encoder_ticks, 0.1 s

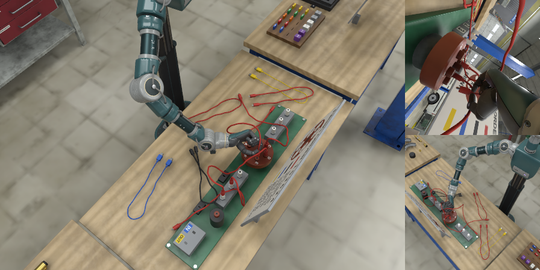R joints 36 58 -84 68 56 44 -70, 596 -336 954, 98 -15 -14, 15 99 3, 0, tips 17 37 106, 19 54 107, 6 45 63, -10 43 56, -22 42 51. Torso joints 890. Base. Camera 781 -1017 2181, -30 44 -85, 87 49 -5
2462,2707,1088,2820,2682,2547,1249,0,17,37,106,19,54,107,6,45,63,-10,43,56,-22,42,51,890,0,0,2048

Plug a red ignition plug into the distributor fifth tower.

2463,2692,1079,2791,2682,2567,1322,0,20,55,95,23,38,97,6,45,63,-10,43,56,-22,42,51,890,0,0,2048
